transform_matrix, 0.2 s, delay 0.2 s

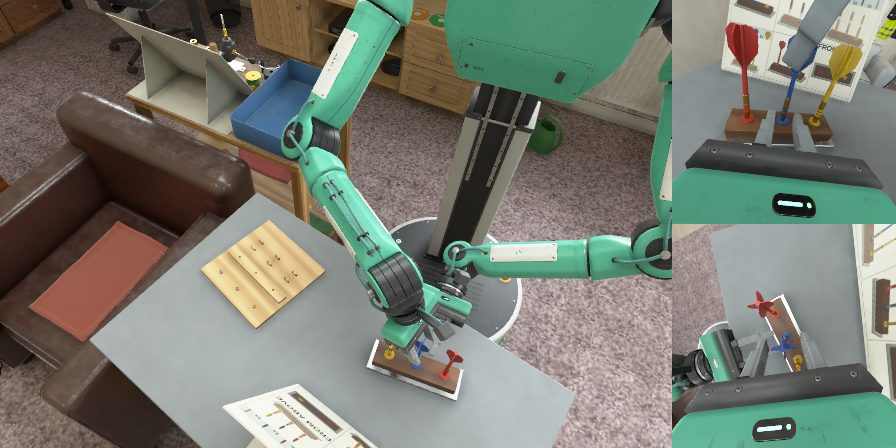R 601 -9 143, 3 37 -93, 97 -25 -7, 48. L 561 -2 63, 96 -9 -26, -10 -100 0, 26. Base. Camera 992 -23 1012, -55 -23 -80, -39 92 0
right matrix: 0.260 0.965 0.026 0.601 0.896 -0.251 0.367 -0.009 0.361 -0.072 -0.930 0.143; gripper: 0.048
left matrix: 0.261 -0.096 0.961 0.561 -0.029 -0.995 -0.092 -0.002 0.965 -0.004 -0.262 0.063; gripper: 0.026
base: 0.000 0.000 0.000

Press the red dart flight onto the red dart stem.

right matrix: 0.258 0.966 0.031 0.599 0.900 -0.252 0.355 -0.008 0.351 -0.063 -0.934 0.144; gripper: 0.024
left matrix: 0.261 -0.096 0.961 0.561 -0.028 -0.995 -0.092 -0.002 0.965 -0.003 -0.262 0.063
